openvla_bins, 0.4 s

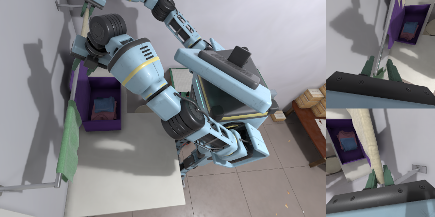R -384 -459 954, -58 61 54, -79 -26 -56, 17. L -270 -132 646, -62 35 70, 78 26 56, 36. Base. Camera 1139, 13 -55 -82

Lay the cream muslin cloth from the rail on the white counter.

130 143 119 128 128 128 33 128 128 128 128 128 128 84 128 128 128
